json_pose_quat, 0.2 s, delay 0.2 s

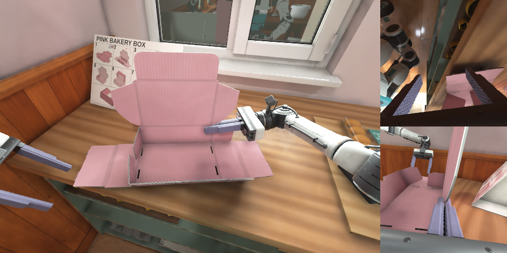R 578 -105 67, -1 99 -11, 100 0 -4, 3. L 418 315 49, 1 -64 -76, 100 0 1, 97. Base. Camera 153 -7 454, 75 -7 -66, -9 -100 0
{"right": {"position": [0.578, -0.105, 0.067], "rotation": [0.481, -0.536, -0.520, -0.460], "gripper": 0.003}, "left": {"position": [0.418, 0.315, 0.049], "rotation": [0.246, 0.664, 0.665, -0.239], "gripper": 0.097}, "base": [0.000, 0.000, 0.000]}

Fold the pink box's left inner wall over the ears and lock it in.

{"right": {"position": [0.578, -0.112, 0.071], "rotation": [0.509, -0.508, -0.491, -0.492], "gripper": 0.000}, "left": {"position": [0.413, 0.291, 0.048], "rotation": [0.243, 0.663, 0.665, -0.241], "gripper": 0.112}, "base": [0.000, 0.000, -0.001]}
